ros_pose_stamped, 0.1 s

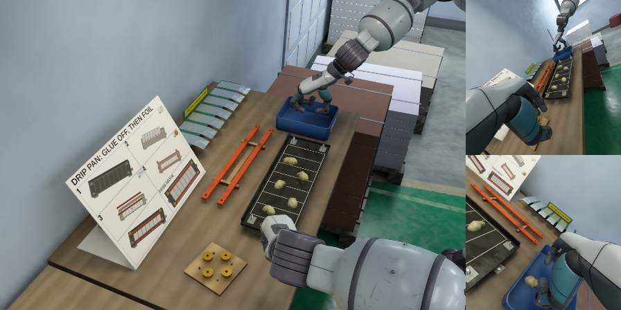R 698 -191 84, -4 -1 -100, 98 20 -4, 19, tips 24 31 133, 26 86 135, 8 55 92. L 581 517 163, 10 -14 -98, -57 81 -17, 34, tips 21 -31 153, 30 -85 155, 6 -85 154. Base. Camera 425 1113 962, 31 -71 -64, -92 -40 0
right_pose: {position: {x: 0.6981, y: -0.1911, z: 0.0842}, orientation: {x: -0.634, y: -0.773, z: 0.015, w: 0.010}}
right_gripper: {position: 0.0195}
right_thumb: {thumb_x: 0.0240, thumb_y: 0.0306, thumb_z: 0.1334}
right_index: {index_x: 0.0255, index_y: 0.0862, index_z: 0.1351}
right_middle: {middle_x: 0.0085, middle_y: 0.0547, middle_z: 0.0924}
left_pose: {position: {x: 0.5814, y: 0.5170, z: 0.1630}, orientation: {x: -0.301, y: 0.950, z: -0.083, w: 0.025}}
left_gripper: {position: 0.0339}
left_thumb: {thumb_x: 0.0215, thumb_y: -0.0309, thumb_z: 0.1533}
left_index: {index_x: 0.0298, index_y: -0.0852, index_z: 0.1549}
left_middle: {middle_x: 0.0059, middle_y: -0.0852, middle_z: 0.1544}
base: {forward: 0.0000, left: 0.0000, turn_left: 0.000}

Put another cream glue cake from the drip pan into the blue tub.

right_pose: {position: {x: 0.7018, y: -0.1699, z: 0.0942}, orientation: {x: -0.582, y: -0.813, z: 0.019, w: 0.011}}
right_gripper: {position: 0.0197}
right_thumb: {thumb_x: 0.0240, thumb_y: 0.0304, thumb_z: 0.1334}
right_index: {index_x: 0.0255, index_y: 0.0864, index_z: 0.1350}
right_middle: {middle_x: 0.0085, middle_y: 0.0549, middle_z: 0.0919}
left_pose: {position: {x: 0.5824, y: 0.5171, z: 0.1633}, orientation: {x: -0.301, y: 0.950, z: -0.083, w: 0.025}}
left_gripper: {position: 0.0340}
left_thumb: {thumb_x: 0.0217, thumb_y: -0.0309, thumb_z: 0.1534}
left_index: {index_x: 0.0298, index_y: -0.0855, index_z: 0.1550}
left_middle: {middle_x: 0.0059, middle_y: -0.0854, middle_z: 0.1545}
